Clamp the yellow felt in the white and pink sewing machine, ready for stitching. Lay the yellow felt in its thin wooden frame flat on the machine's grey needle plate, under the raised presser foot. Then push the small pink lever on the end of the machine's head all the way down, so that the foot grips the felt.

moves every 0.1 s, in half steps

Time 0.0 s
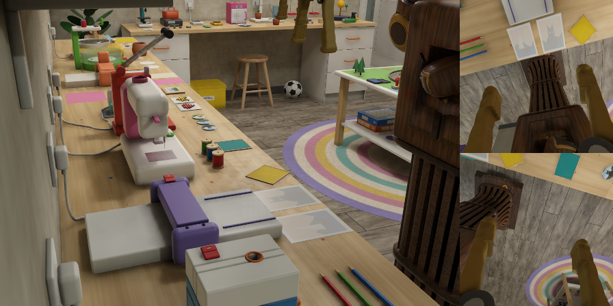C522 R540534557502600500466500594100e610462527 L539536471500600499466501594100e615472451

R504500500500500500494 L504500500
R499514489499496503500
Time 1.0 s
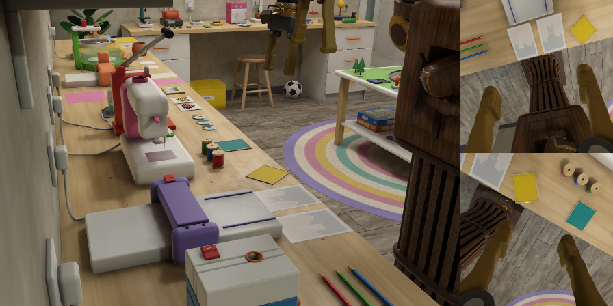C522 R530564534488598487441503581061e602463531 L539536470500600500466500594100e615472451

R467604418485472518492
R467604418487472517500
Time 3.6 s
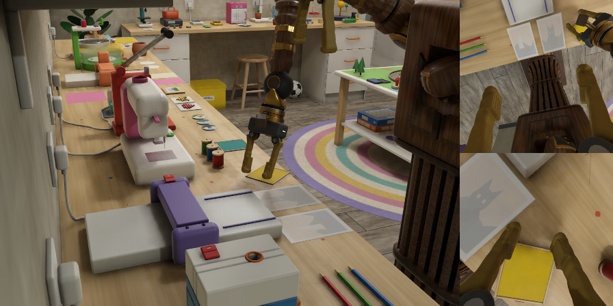C522 R516617504477591467418500558042e552499554 L539536471500600499466501594100e615472451

R501508506
R502512508
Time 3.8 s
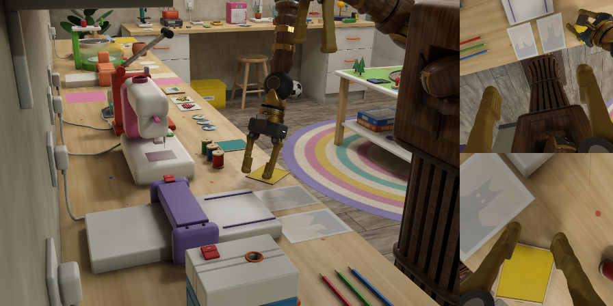C522 R516618504477591467418500558042e551500555 L539536470500600499466501594100e615472451

R503512510
R505514509
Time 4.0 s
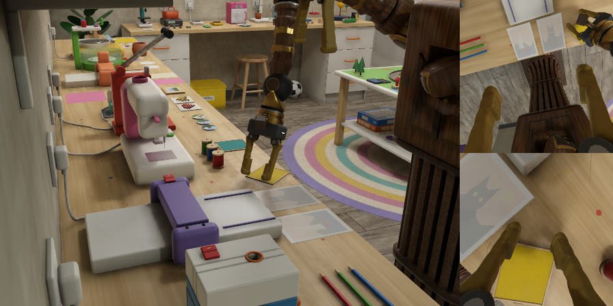C522 R516619504476591467418500558042e551501555 L539536471500600499466501594100e615472451

R504514507
R503514505
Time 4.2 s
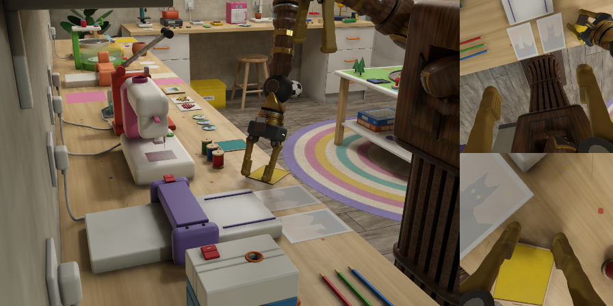C522 R516620505476591467418500558042e550502556 L539536471500600499466501594100e615472451

R503514505
R505514504
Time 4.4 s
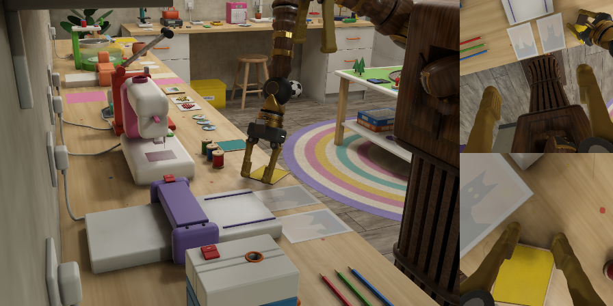C522 R516621505476591467418500558042e550503556 L539536470500600500466501594100e615472451

R505514504
R505498502
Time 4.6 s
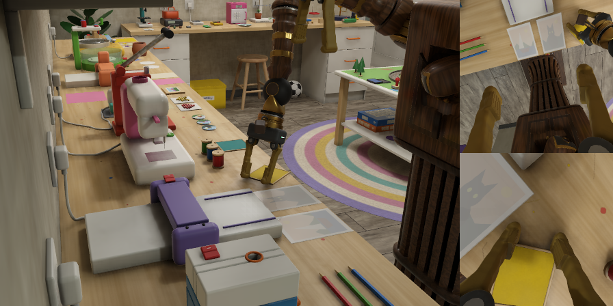C522 R516622505476591466418500558042e549504557 L539536470500600500466500594100e615472451

R504494502
L504500500
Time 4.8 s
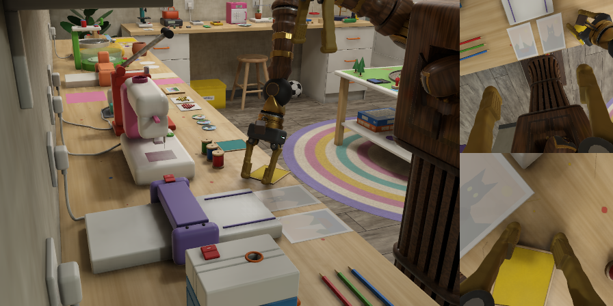C522 R516622505477591467418500558042e550503556 L539536471500600499466501594100e615472451

hold
hold
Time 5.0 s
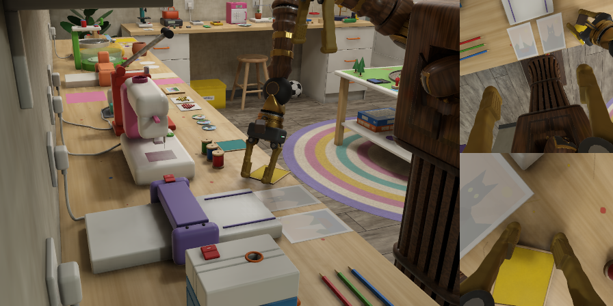C522 R516621505476591467418500558042e550503556 L539536470500600499466501594100e615472451

hold
R505500513502510499500
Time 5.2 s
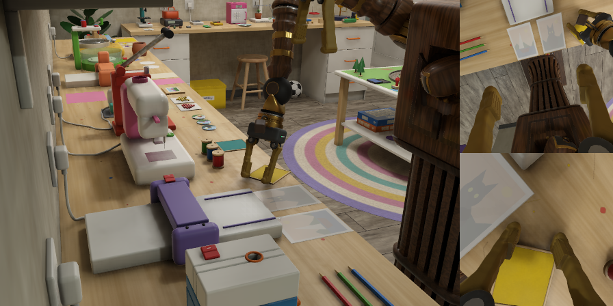C522 R516621505476591467418500558042e550503556 L539536470500600499466501594100e615472451

R509500525502522499500
R511500531502530499500
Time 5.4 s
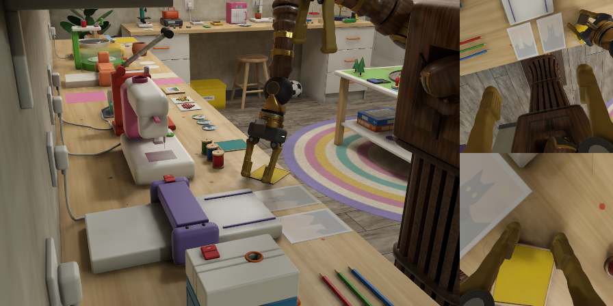C522 R516621506475591468421500561042e550502557 L539536470500600500466501594100e615472451

R508502530500532500500
R507504528500532500500
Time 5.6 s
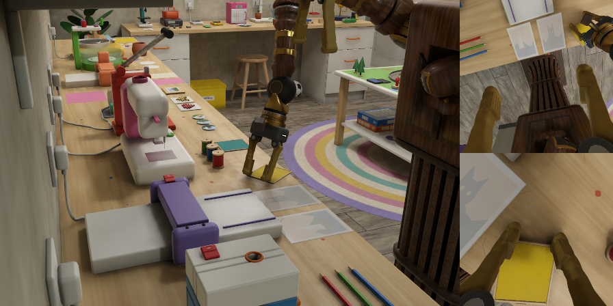C522 R517621509472591471427500569042e550503559 L539536470500600500466501594100e615472451

R504504528500532500500
R507504528502534499500
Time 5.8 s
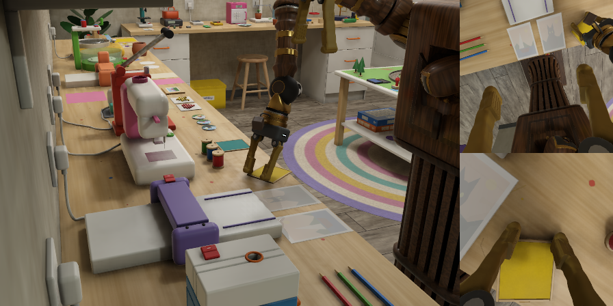C522 R517621511470591473434500575042e550503561 L539536470500600500466500594100e615472451

R507504528502534499500
R509504527502534499500
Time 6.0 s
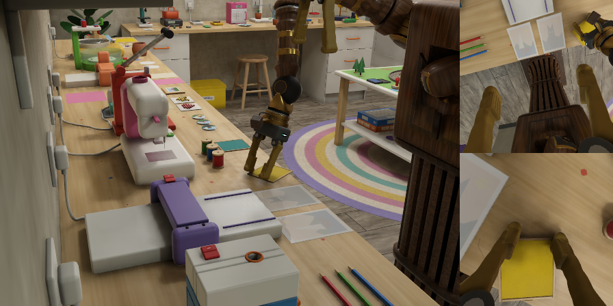C522 R517621513467591477442500581042e550503561 L539536470500600500466500594100e615472451

R509504527500532500500e492516491
R510504529500532500500e492516491
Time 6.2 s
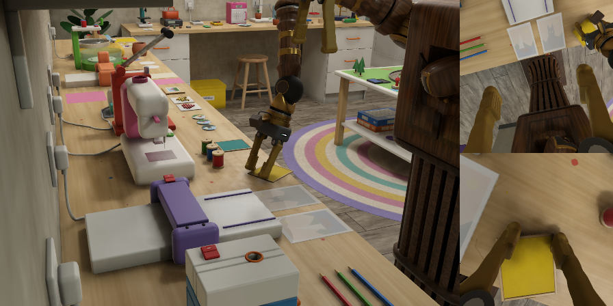C522 R517621515465591480450500587042e550503563 L539536470500600500466500594100e615472451

R511504528500532500500e492516491
R518504524502526499500e492514491
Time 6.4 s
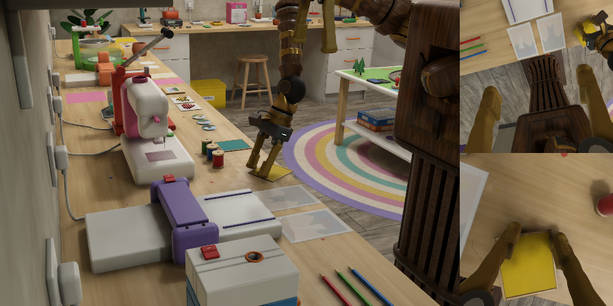C522 R517621516463591482456500590042e550504564 L539536470500600500466501594100e615472451

R524502521502518499500e493514492
R522502515e494512490
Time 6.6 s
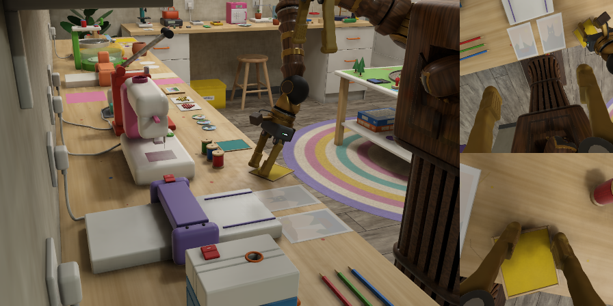C522 R519621518462591486464500593042e549505566 L539536470500600500466501594100e615472451

R518500511499504498507e497506486
R513486506e503492480
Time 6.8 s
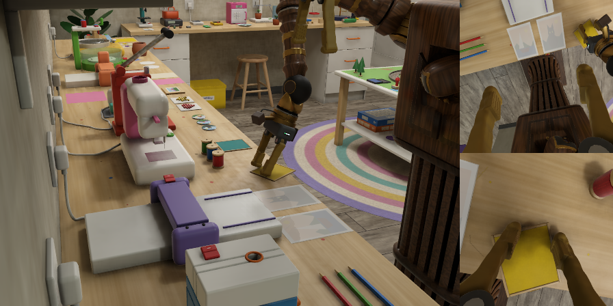C522 R520621519462591486465500594042e550505567 L539536470500600500466501594100e615472451

R516474507500500500540e508478482
R540472514e507482496
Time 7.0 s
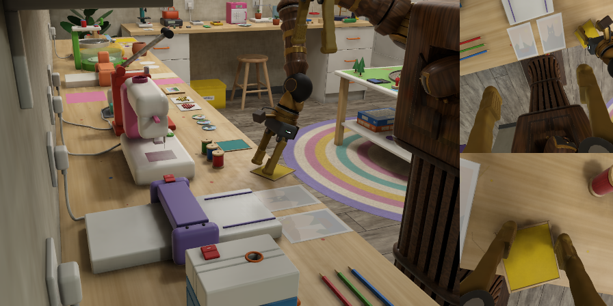C522 R521619520462591486466500594059e551503567 L539536470500600499466501594100e615472451

R568482523500500500537e503496514
R588496530e498514524
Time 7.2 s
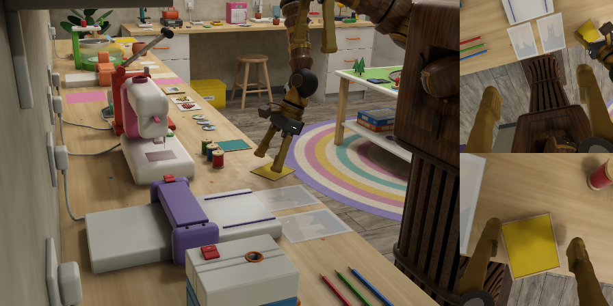C522 R526617521462591486466500594096e552501570 L539536470500600500466500594100e615472451

R594504532e494524526
R583508529e492526518
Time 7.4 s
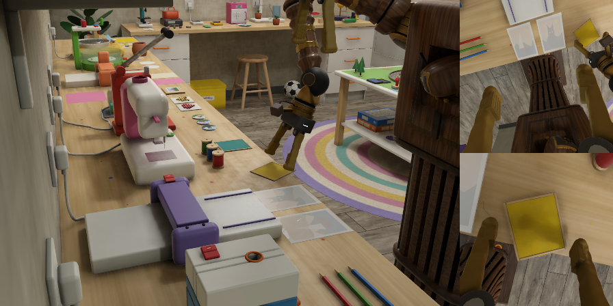C522 R534617524462591486466501594096e552503574 L539536471500600500466501594100e615472451

R567506522e492524507
R543504515e494516497
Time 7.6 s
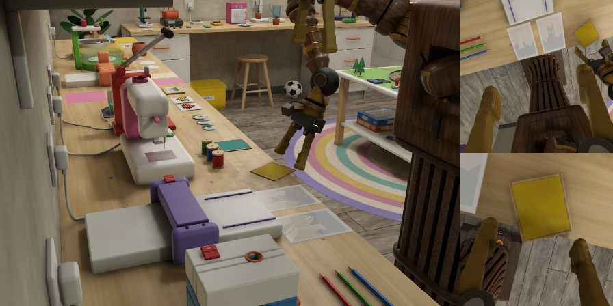C522 R538618525462591486466501594096e551505576 L539536470500600500466501594100e615472451

Re495508491
hold
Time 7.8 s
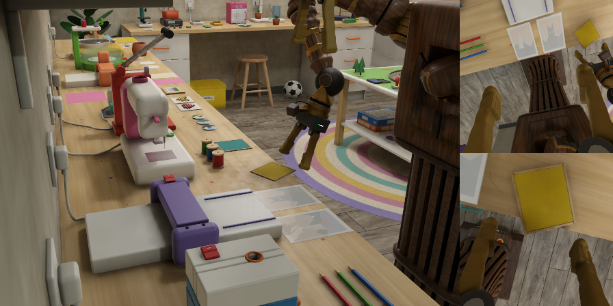C522 R542618526462591486466501594096e551506577 L539536470500600500466501594100e615472451

hold
hold
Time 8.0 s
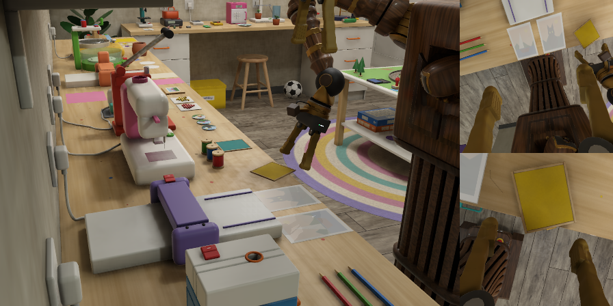C522 R542618526462591486466500594096e551506577 L539536470500600500466501594100e615472451

R485502490502490499490
R467502478503480501478
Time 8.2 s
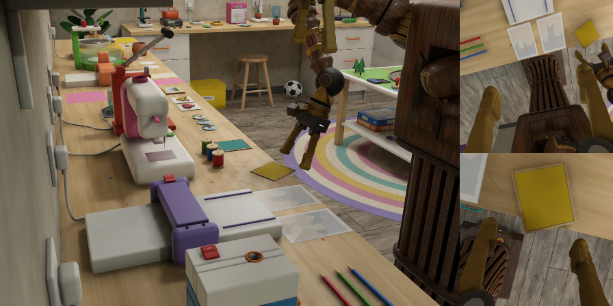C522 R541618526462592485465500594093e551506577 L539536470500600499466501594100e615472451

R448502465501472502500
R441502460500468500485
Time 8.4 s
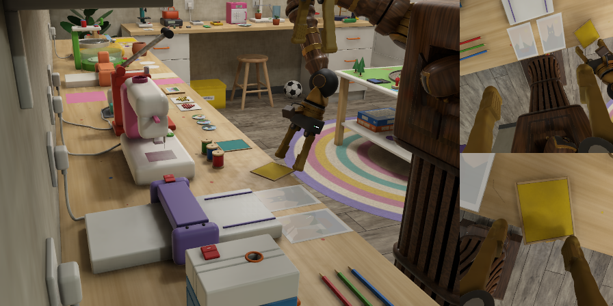C522 R537618523463592483457500590074e551504574 L539536470500600499466501594100e615472451

R437502458500464500500
R434500457500464500486
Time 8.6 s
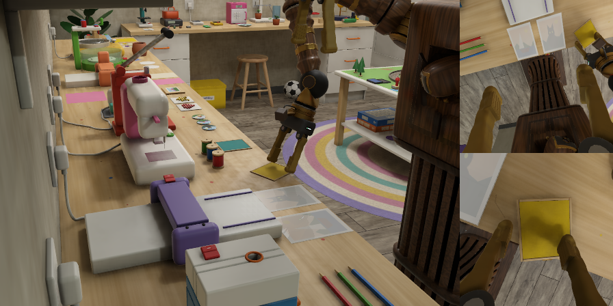C522 R531619519466592479448500586062e551502570 L539536471500600499466501594100e615472451

R436500456500464500500
R440500458500466500493
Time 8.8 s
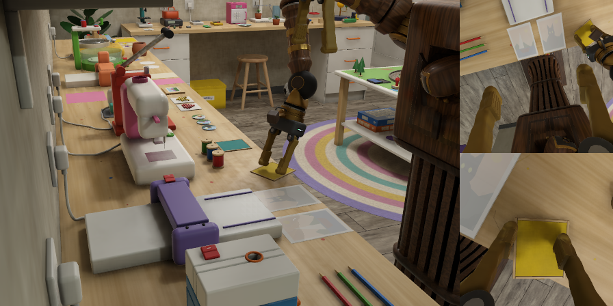C522 R527619516467592477442500581050e551501565 L539536470500600499466501594100e615472451

R451500466500470500500
R463500475501478502500
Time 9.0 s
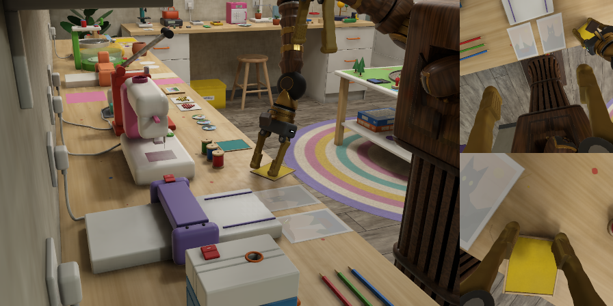C522 R520619512471592473432500573045e551500560 L539536470500600499466501594100e615472451

R479500487
hold
